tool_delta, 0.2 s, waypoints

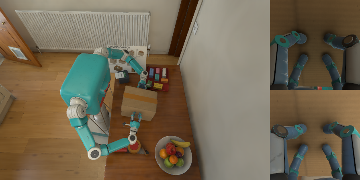R 28 1216 566, 17 0 98, 78 -61 -14, 43, tips 0 -28 123, 27 0 123, 0 29 123, -29 0 123. L 66 1214 784, -17 -1 -99, 79 -60 -13, 44, tips 0 29 123, 28 0 123, 0 -29 123, -29 0 123. Base. Camera 2129, 1 83 56, 100 -1 0

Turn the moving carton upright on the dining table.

R512509504500501519503t500499500i505500502m500501500r500500500 L487508504500499481501t500501500i500500501m500499501r499500500 B500500500
